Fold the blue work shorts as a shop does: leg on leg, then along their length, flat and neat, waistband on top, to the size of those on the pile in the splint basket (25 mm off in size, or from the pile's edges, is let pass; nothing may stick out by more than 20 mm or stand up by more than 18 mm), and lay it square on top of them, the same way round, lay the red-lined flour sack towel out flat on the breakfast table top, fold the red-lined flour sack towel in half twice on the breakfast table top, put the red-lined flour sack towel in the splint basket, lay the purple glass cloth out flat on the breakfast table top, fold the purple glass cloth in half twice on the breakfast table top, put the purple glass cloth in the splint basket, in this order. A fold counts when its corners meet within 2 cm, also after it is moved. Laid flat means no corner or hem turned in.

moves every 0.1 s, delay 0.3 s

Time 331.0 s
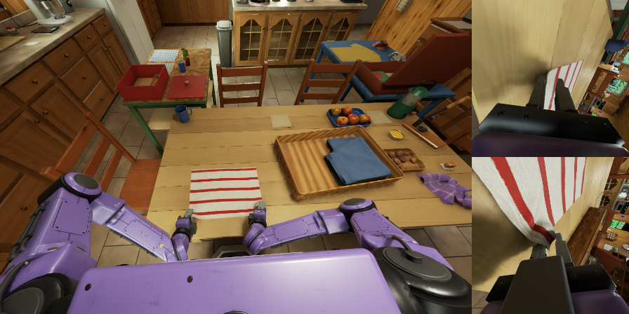C555 R530687311526561575495423564023e592621283 L445687302495565576495424564022e394594288

hold
R504499496 L499499495
R510499492e505494504 L496498489e500502499
R517496488498499501500e512485509 L492495483499500500500e497496500
R523491488497498502500e519474513 L488490482497500500500e496488502
R523485490494496504500e526465513 L485483486494500500500e495474506
R520480493491494506500e531459510 L485478490492500500500e499460512
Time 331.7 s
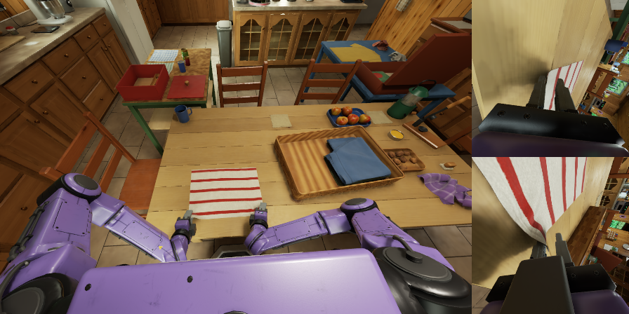C555 R532686310526561575495423564023e593620283 L445687300495565576495424564022e394594288

R512478499488493507500 L487477497489500500500e503450515
R506479505486493507500 L490479504487499500500
R501481513484494507500 L492482512485499499500
R498483519484495507500 L493484519484499499500
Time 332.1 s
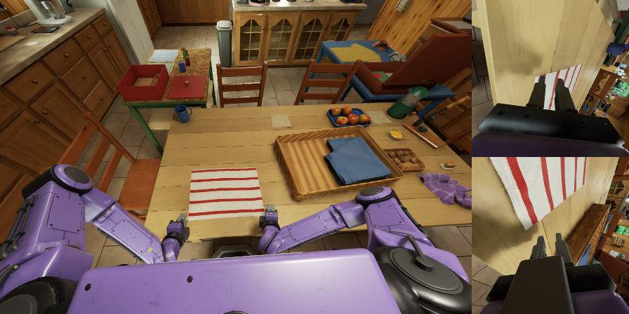C555 R540681306518568571495428569023e601610288 L440681295496570571495428570022e393587290

R495484525484495507500 L493485524484500499500e507438499
R494486528484495506500 L494487527484500500500e510442497
R494487530484495506500 L495488528484500499500e516447496
R494488530484496505500 L495489529484500499500
